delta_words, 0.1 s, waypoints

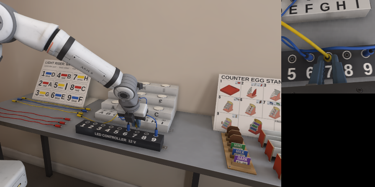R -6 339 688, 17 84 51, 95 0 -31, 12. Base. Camera 427, 1 29 96, 100 -3 0

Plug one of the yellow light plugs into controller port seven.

R right 3 down 3 away 9 tipaway 0 close 12 B501500499
